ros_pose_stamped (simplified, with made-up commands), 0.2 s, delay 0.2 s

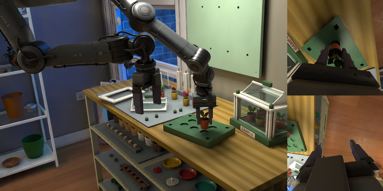R 463 22 264, 0 0 -100, 0 -100 0, 94. L 506 356 83, -1 1 -100, -87 -49 0, 40. Base. Camera 1068 -785 643, -58 75 -32, 80 59 -7
right_pose: {position: {x: 0.4630, y: 0.0219, z: 0.2645}, orientation: {x: -1.000, y: 0.000, z: 0.000, w: 0.000}}
right_gripper: {position: 0.0940}
left_pose: {position: {x: 0.5060, y: 0.3560, z: 0.0829}, orientation: {x: -0.864, y: 0.504, z: 0.004, w: 0.001}}
left_gripper: {position: 0.0400}
base: {forward: 0.0000, left: 0.0000, turn_left: 0.000}

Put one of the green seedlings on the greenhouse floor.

right_pose: {position: {x: 0.4628, y: 0.0218, z: 0.2644}, orientation: {x: -1.000, y: 0.000, z: 0.000, w: 0.000}}
left_pose: {position: {x: 0.5073, y: 0.3551, z: 0.0810}, orientation: {x: -0.865, y: 0.501, z: 0.000, w: 0.003}}
left_gripper: {position: 0.0360}
base: {forward: 0.0000, left: 0.0001, turn_left: 0.000}
